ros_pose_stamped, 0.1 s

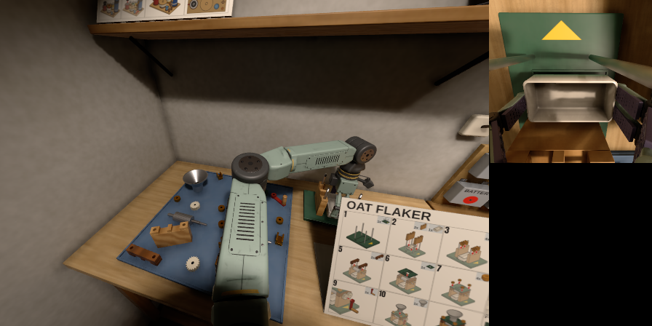R 697 -352 53, -1 0 -100, -96 28 0, 109. Base. Camera 245 1 549, 83 1 -56, 1 -100 0
pose: {position: {x: 0.6967, y: -0.3517, z: 0.0528}, orientation: {x: 0.601, y: -0.799, z: 0.000, w: 0.004}}
gripper: {position: 0.1092}
base: {forward: 0.0000, left: 0.0000, turn_left: 0.000}

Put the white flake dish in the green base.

pose: {position: {x: 0.6966, y: -0.3517, z: 0.0479}, orientation: {x: 0.601, y: -0.799, z: 0.000, w: 0.004}}
gripper: {position: 0.1035}
